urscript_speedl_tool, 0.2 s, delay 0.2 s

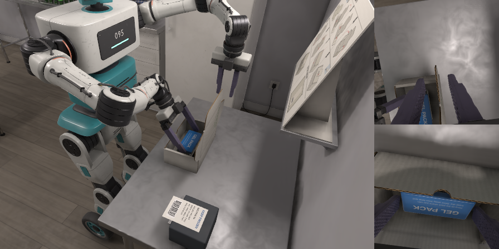R 43 683 732, 54 81 -23, 39 0 92, 128. L 174 516 829, 1 100 10, 92 3 -39, 41. Base. Camera 741, 3 64 77, 100 -5 0

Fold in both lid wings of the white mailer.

speedl(in_tool([-0.122, -0.061, -0.152, -0.13, 0.14, -0.44]), a=5) # right
rq_move(80) # right
speedl(in_tool([0.000, 0.000, 0.000, 0.00, 0.00, 0.00]), a=5) # left
rq_move(174) # left
set_base([0.000, 0.000, 0.00])
